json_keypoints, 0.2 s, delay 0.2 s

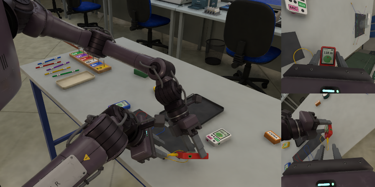R 527 65 126, 54 41 -73, 24 -91 -34, 27. L 639 120 72, 49 -39 -78, 41 -69 60, 49. Camera 530 -456 636, -10 84 -53, 99 12 0
{"right": {"points": [461.8, 15.6, 214.2, 521.1, 86.8, 134.4, 532.4, 43.8, 118.4]}, "left": {"points": [580.0, 166.8, 165.9, 652.9, 96.1, 93.2, 624.7, 143.8, 51.6]}}

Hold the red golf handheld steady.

{"right": {"points": [476.8, 29.1, 193.4, 536.9, 100.7, 114.5, 548.0, 57.8, 98.1]}, "left": {"points": [580.9, 169.4, 164.9, 649.6, 99.9, 89.2, 625.0, 140.2, 53.1]}}
